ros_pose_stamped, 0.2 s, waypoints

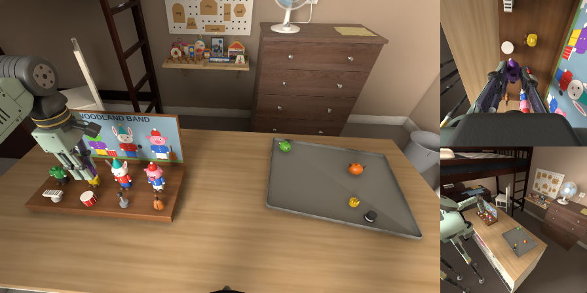R 572 379 947, 0 -1 -100, 100 4 0, 24. Base. Head 5 42. Camera 239 7 1351, 74 6 -67, 9 -100 0
pose: {position: {x: 0.5721, y: 0.3795, z: 0.9471}, orientation: {x: 0.693, y: 0.721, z: -0.004, w: 0.003}}
gripper: {position: 0.0240}
base: {forward: 0.0000, left: 0.0000, turn_left: 0.000}
head: {pan: 0.086, tilt: 0.733}

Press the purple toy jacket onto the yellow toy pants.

pose: {position: {x: 0.5996, y: 0.4220, z: 0.9111}, orientation: {x: 0.702, y: 0.712, z: -0.001, w: 0.000}}
gripper: {position: 0.0142}
base: {forward: 0.0000, left: -0.0001, turn_left: 0.000}
head: {pan: 0.087, tilt: 0.733}
